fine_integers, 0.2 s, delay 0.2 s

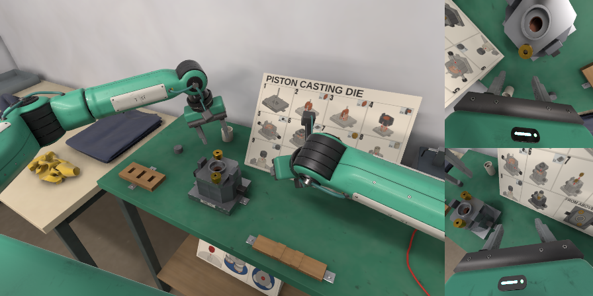R 605 -150 152, 62 30 -73, 43 -90 0, 70. L 714 89 136, 16 -15 -98, -41 89 -20, 58. Base. Camera 89 -202 622, 73 32 -61, 34 -94 -9
60508,-14973,15152,-27100,-6074,-10703,7041,71431,8892,13578,-6485,29292,-2728,5840,0,0,0

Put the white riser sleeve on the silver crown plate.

60502,-14972,15153,-27102,-6074,-10705,7041,76234,11176,12094,-16189,24753,-6449,5840,6,0,0
